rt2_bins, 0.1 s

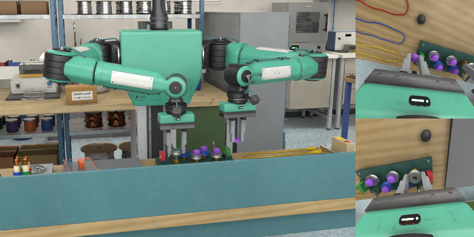R 548 -6 62, 0 0 -100, 6 -100 0, 34. L 534 198 88, 1 0 -100, 15 -99 0, 21. Base. Camera 1965 -222 500, -96 15 -23, 15 99 0

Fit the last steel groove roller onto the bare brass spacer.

0 128 128 124 128 128 128 198 128 128 128 128 128 128 255 128 128 128
